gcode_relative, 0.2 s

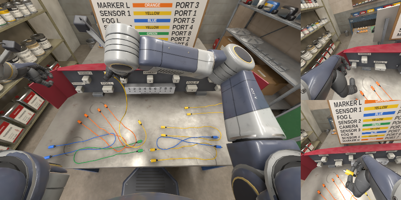R 437 162 1160, 6 62 -78, 95 -28 -15, 2, tips 19 34 106, 19 57 107, 6 46 63, -10 43 56, -22 42 51. L 473 445 1105, 19 -33 -93, -86 -51 0, 15, tips 17 -26 106, 17 -68 107, 6 -43 74, -10 -40 66, -22 -39 59. Base. Head 0 52. Camera 108 2 1433, 61 0 -79, 0 -100 0

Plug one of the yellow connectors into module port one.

T1 G91 G1 X6.2 Y-8.4 Z-34.9 A-2.6 B6.0 C-11.8 S0.0
T2 G91 G1 X0.0 Y0.0 Z0.0 A0.0 B0.0 C0.0 S15.3
